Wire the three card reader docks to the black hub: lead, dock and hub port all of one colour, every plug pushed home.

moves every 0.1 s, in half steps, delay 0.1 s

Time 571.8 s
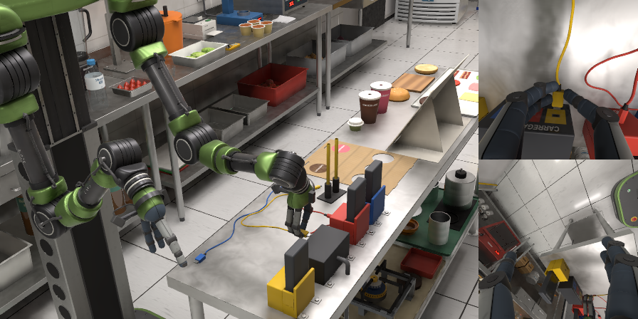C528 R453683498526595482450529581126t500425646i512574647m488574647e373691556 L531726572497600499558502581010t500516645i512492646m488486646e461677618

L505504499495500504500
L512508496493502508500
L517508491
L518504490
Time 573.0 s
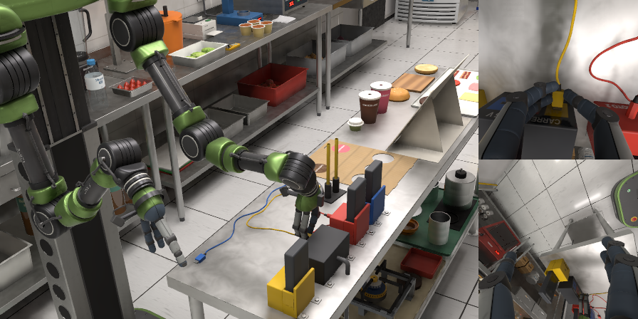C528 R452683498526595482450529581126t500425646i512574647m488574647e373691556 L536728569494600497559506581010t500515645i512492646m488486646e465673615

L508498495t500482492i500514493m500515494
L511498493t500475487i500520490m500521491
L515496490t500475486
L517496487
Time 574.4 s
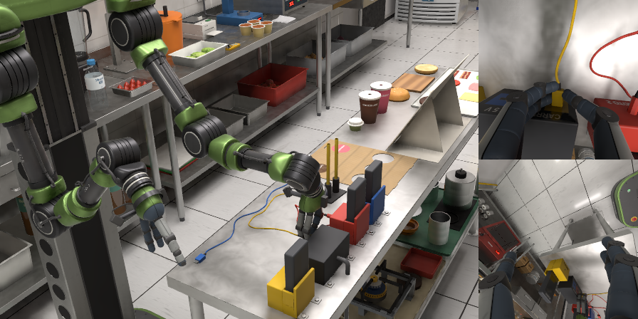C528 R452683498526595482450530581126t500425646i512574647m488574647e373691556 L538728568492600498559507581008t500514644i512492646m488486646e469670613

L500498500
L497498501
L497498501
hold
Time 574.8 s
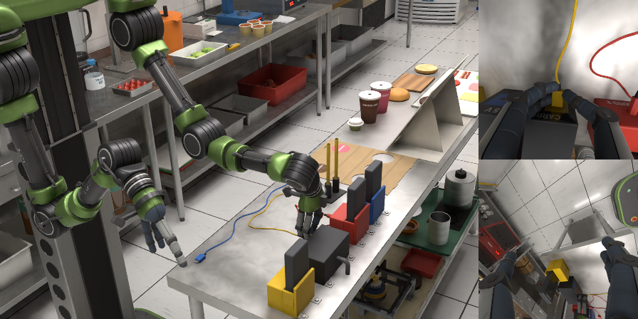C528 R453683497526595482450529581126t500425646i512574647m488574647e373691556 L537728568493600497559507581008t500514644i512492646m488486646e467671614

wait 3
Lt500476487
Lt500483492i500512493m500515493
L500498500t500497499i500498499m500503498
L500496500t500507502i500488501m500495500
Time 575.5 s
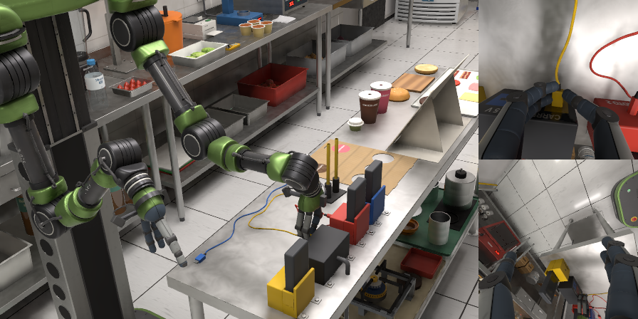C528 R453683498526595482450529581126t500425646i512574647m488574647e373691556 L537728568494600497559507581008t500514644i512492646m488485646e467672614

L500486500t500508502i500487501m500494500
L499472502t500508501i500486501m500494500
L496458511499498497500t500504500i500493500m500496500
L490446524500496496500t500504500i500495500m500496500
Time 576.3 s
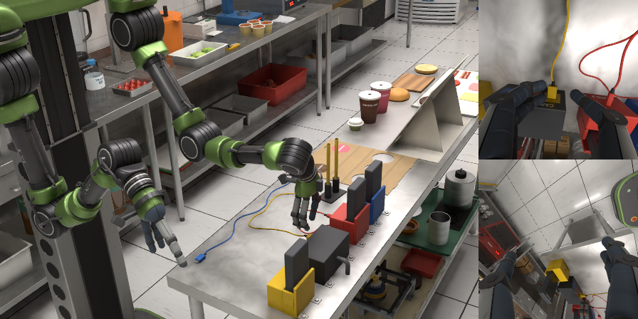C528 R453683498526595482450529581126t500425646i512574647m488574647e373691556 L537718574499600495555504583038t500528645i512472646m488473646e463676619

L497486622490464471500
L501498631489462472500
L504504638488462477500
L508510642488462481500
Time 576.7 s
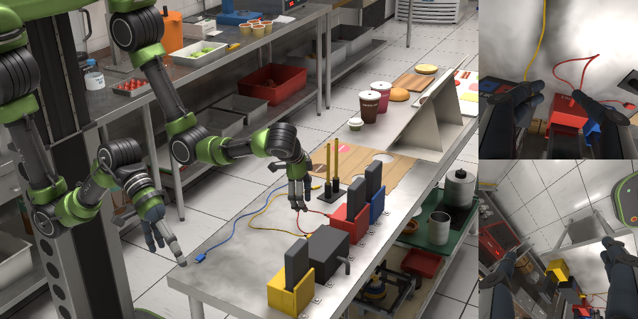C528 R452683498526595482450529581126t500425646i512574647m488574647e373691556 L536714592516598491539502592042t500530645i512471646m488471646e455684631

L511516637490462482500
L514522629492460479500
L513524610498460473500
L515522593502462469500
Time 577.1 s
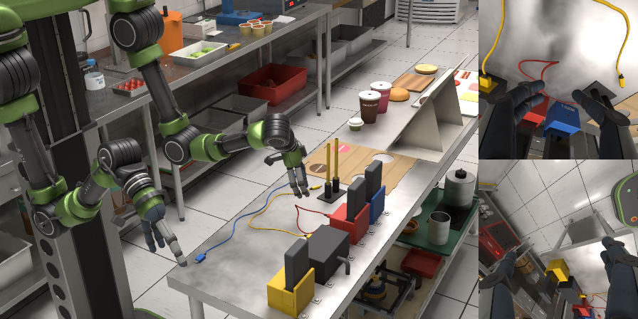C528 R453683498526595482450529581126t500425646i512574647m488574647e373691556 L539717613528595490519505598042t500530645i512471646m488471646e447689641

L515520572506466466500
L519518558506470466500
L527520544507476469500
L532518533505482475500
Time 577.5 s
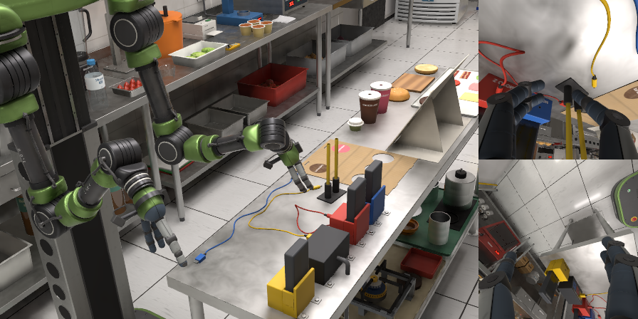C528 R453683498526595482450529581126t500425646i512574647m488574647e373691556 L542720626546589498500502600042t500530645i512471646m488471646e440691646

L527514521503490483500
hold
hold
hold
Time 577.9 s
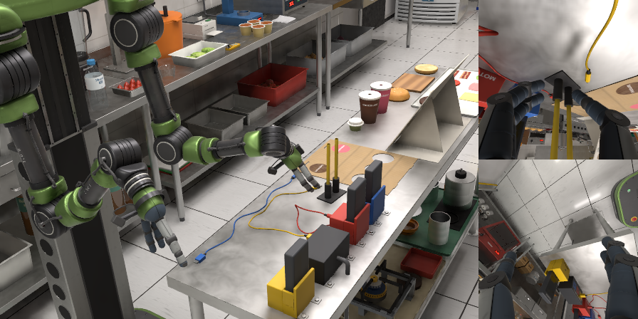C528 R453683498526595482450529581126t500425646i512574647m488574647e373691556 L547723631555583504493500600042t500530645i512471646m488471646e440691647

hold
L515506502
L531512502
L546518504
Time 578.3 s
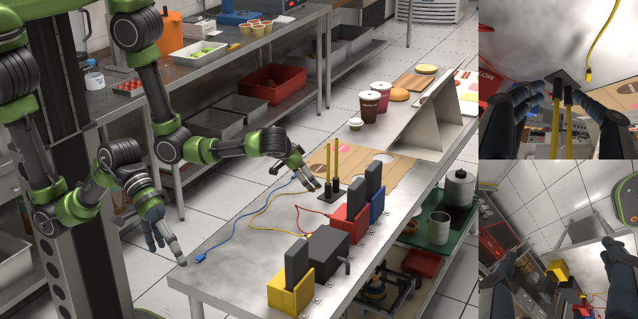C528 R452683498526595482450529581126t500425646i512574647m488574647e373691556 L548723631556583504493500600042t500530645i512471646m488471646e440691647

L551518505t500497500i500503500m500503500
L546516504t500496500
L535512504t500498500
L522508502t500495499i500504500m500504500
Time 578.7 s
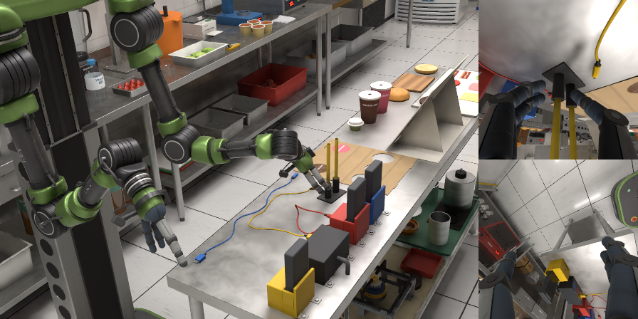C528 R453683498526595482450529581126t500425646i512574647m488574647e373691556 L556726631555583504493500600037t500527645i512473646m488473646e446689645

L512504503t500501500i500501500m500501500
L506502501t500501500
Li500499500m500499500
Li500499500
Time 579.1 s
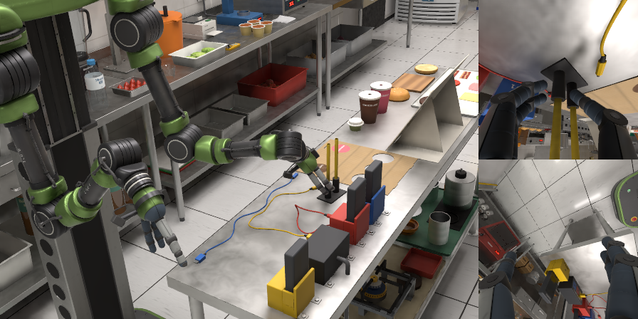C528 R453683498526595482450529581126t500425646i512574647m488574647e373691556 L558727632555583504493500600035t500527645i512475646m488475646e448688644

Lt500496500i500504500m500504500
hold
Lt500496500i500504500m500504500
Lt500496500i500504500m500504500
Lt500496500i500504500m500504500
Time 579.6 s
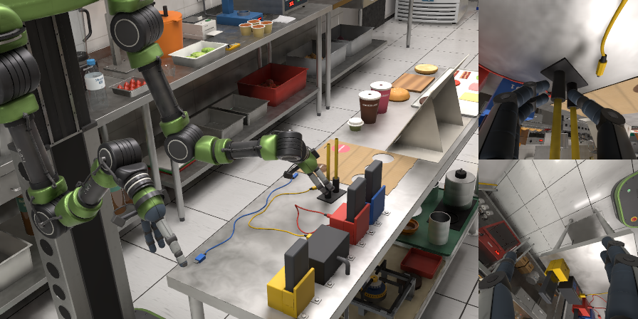C528 R453683498526595482450529581126t500425646i512574647m488574647e373691556 L558727632556583504493500600027t500523645i512479646m488479646e449688644

Lt500496500i500504500m500504500
Lt500496500i500504500m500504500
Lt500496500i500504500m500504500
Lt500496500i500504500m500504500
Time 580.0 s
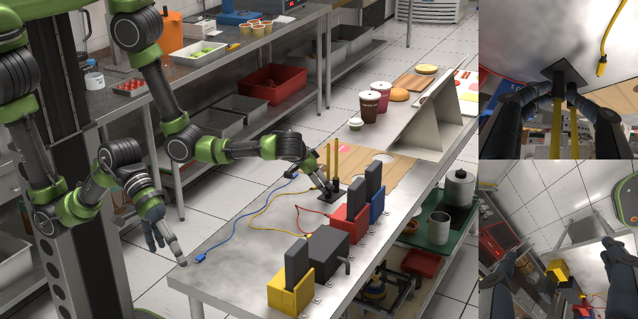C528 R453683498526595482450529581126t500425646i512574647m488574647e373691556 L558727632555583504493500600018t500518645i512483646m488483646e449688644

Lt500501500i500504500m500499500
Li500502500m500499500
Lt500494498i500503499m500505499
Lt500487495i500506497m500509497
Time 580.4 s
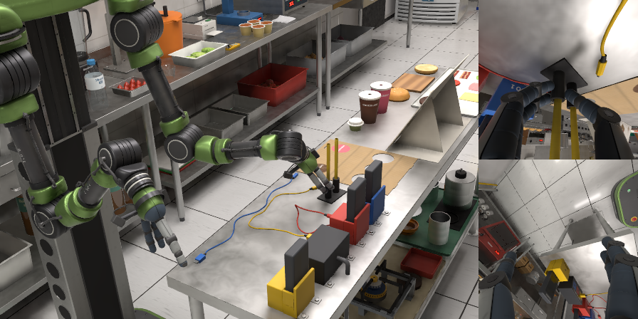C528 R453683498526595482450529581126t500425646i512574647m488574647e373691556 L558727632556583504493500600017t500519645i512486647m488483647e449688644

Lt500491497m500507498
Lt500491497i500507497m500508497
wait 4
L497496501
hold
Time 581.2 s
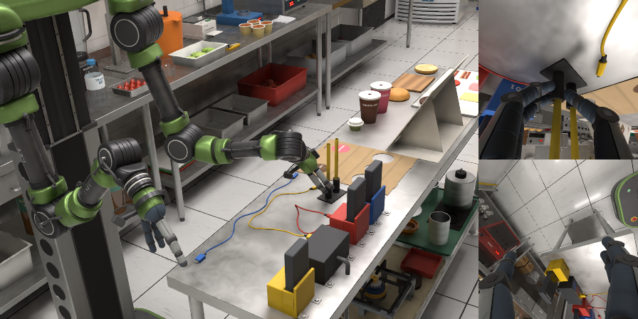C528 R453683498526595482450529581126t500425646i512574647m488574647e373691556 L558727632555583504493500600013t500516645i512487646m488485646e449688644

hold
hold
L498490503
L500482507
L502476515
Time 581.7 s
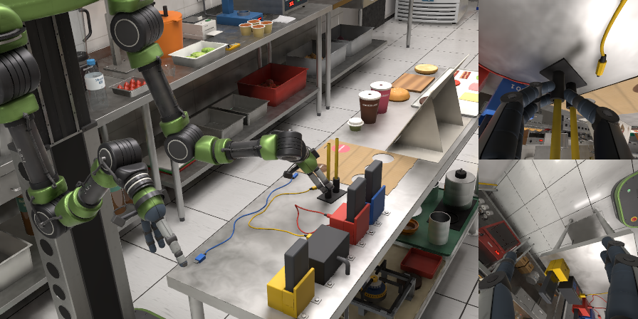C528 R453683498526595482450529581126t500425646i512574647m488574647e373691556 L558727632555583504493500600013t500516645i512487646m488485646e449688644

L507476523
L512476535t500490497m500509497
L516476544t500489496i500508498m500511496
L518478555t500487495i500509497m500512495
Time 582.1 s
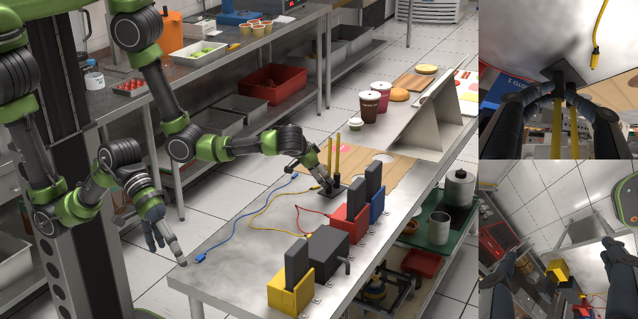C528 R453683498526595482450529581126t500425646i512574647m488574647e373691556 L559724635555583504493500600013t500516645i512487646m488485646e449688645

L522482564
L524484573501498498500
L527486579
L529490585
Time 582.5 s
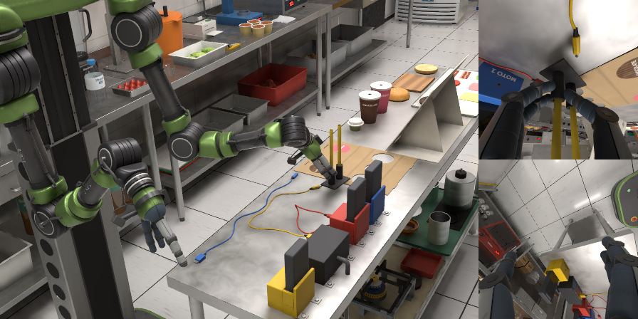C528 R453683498526595482450529581126t500425646i512574647m488574647e373691556 L563721644555583504493500600012t500516645i512487646m488485646e451688647

L530492586
L528498582
L525500575
L522504569
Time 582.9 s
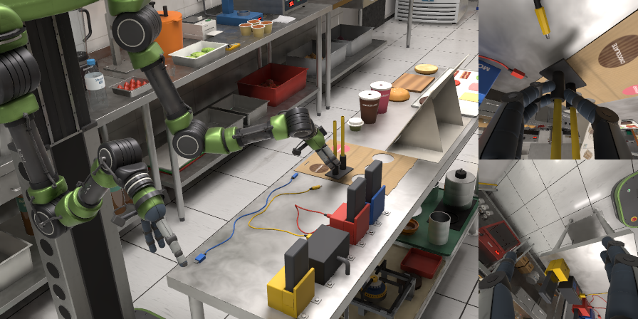C528 R453683498526595482450529581126t500425646i512574647m488574647e373691556 L568720657556583504492500600012t500516645i512487646m488485646e454687650

L519506562
L516510551
L513514540
L508518530
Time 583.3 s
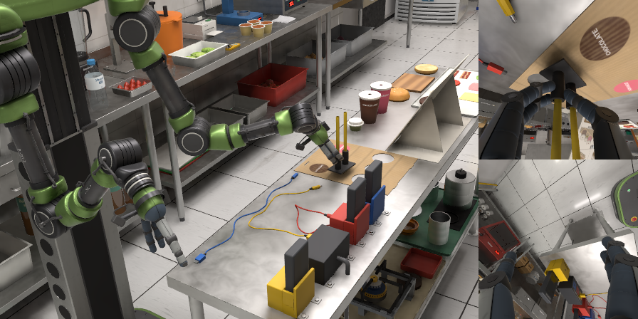C528 R453683498526595482450529581126t500425646i512574647m488574647e373691556 L572721668556583504492500600012t500516645i512487646m488485646e456686652

L505518519
hold
L500506504
hold
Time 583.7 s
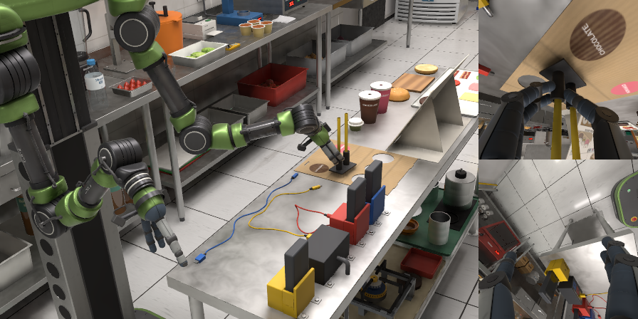C528 R453683498526595482450529581126t500425646i512574647m488574647e373691556 L573725672556583504492500600012t500516645i512487646m488485646e457686653

hold
hold
L497502501
L497506501
L497508501
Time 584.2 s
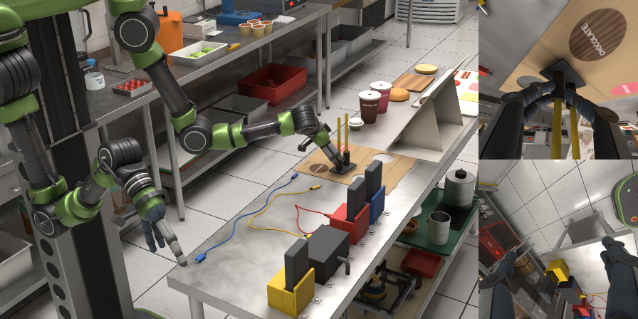C528 R453683498526595482450529581126t500425646i512574647m488574647e373691556 L573725672556583504492500600012t500516645i512487646m488485646e457686654

L497508498t500490496i500506498m500509497
Lt500497499i500502499m500503499
Lt500501500i500499500m500499500
L497500501t500502500i500498500m500498500
